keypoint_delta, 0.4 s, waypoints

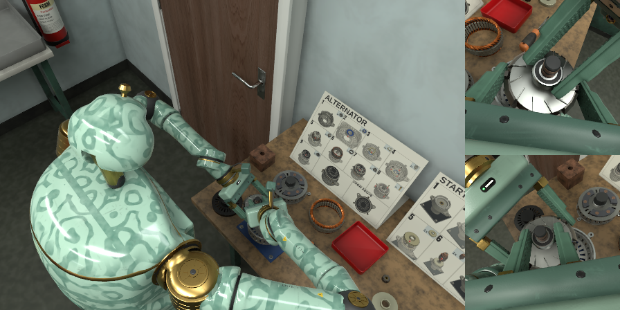R 45 1053 621, -20 64 74, 96 -2 27, 32. L 46 1089 623, 66 62 -43, -55 1 -83, 93. Base. Camera 1283, -2 80 60, 100 3 0

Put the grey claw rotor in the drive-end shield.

R533532503506498504486499499 L533529505505501508495499490 B500500500
